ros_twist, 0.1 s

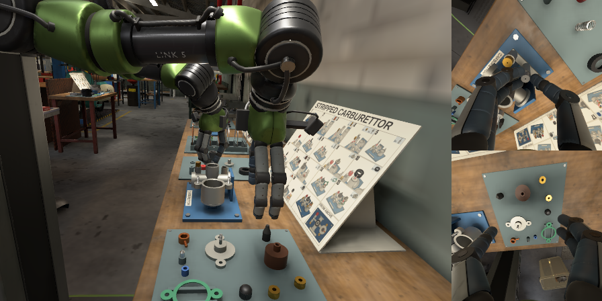R 480 -248 147, 0 0 -100, 0 -100 0, 99, tips 0 -59 145, 12 57 147, -12 57 147. L 410 74 88, -1 -1 -100, 75 67 -1, 9, tips 0 14 145, 12 -11 146, -12 -12 146. Base. Camera 388 -641 331, 8 96 -28, 100 -7 6

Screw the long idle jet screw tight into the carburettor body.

right_twist: {linear: {x: 0.000, y: 0.000, z: 0.000}, angular: {x: 0.00, y: 0.00, z: 0.00}}
right_gripper: {position: 0.099}
right_thumb: {thumb_x: 0.000, thumb_y: 0.000, thumb_z: 0.000}
right_index: {index_x: 0.000, index_y: 0.000, index_z: 0.000}
right_middle: {middle_x: 0.000, middle_y: 0.000, middle_z: 0.000}
left_twist: {linear: {x: 0.001, y: 0.003, z: -0.002}, angular: {x: -0.01, y: 0.06, z: 0.17}}
left_gripper: {position: 0.011}
left_thumb: {thumb_x: 0.000, thumb_y: 0.000, thumb_z: 0.000}
left_index: {index_x: 0.000, index_y: 0.000, index_z: 0.000}
left_middle: {middle_x: 0.000, middle_y: 0.016, middle_z: 0.007}
cmd_vel: {linear: {x: 0.000, y: 0.000}, angular: {z: 0.00}}
